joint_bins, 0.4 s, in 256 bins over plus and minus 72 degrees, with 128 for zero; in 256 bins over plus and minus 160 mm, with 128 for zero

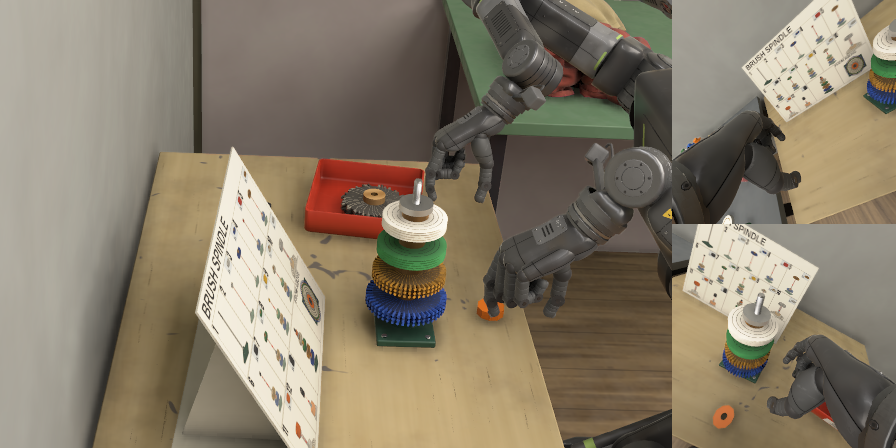R joints 125 32 -95 130 -108 77 -72, 416 -17 186, 0 24 -97, 100 0 0, 38, tips 15 10 124, 15 83 126, 6 44 74, -10 40 66, -21 39 60. L joints 68 87 -23 127 87 -90 38, 394 364 242, 0 0 -100, -100 0 0, 36, tips 15 -12 124, 15 -81 125, 6 -44 74, -10 -40 66, -22 -39 59. Torso joints 173. Base. Camera 724 1479 1027, -7 -85 -51, -100 5 6

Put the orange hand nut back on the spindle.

120 95 115 128 117 142 154 102 128 128 128 128 128 128 128 128 128 128 128 128 128 128 128 128 128 128 128 128 128 128 94 128 128 128 128 128 128 128 128 128 128 128 128 128 128 128 128 128 128 128
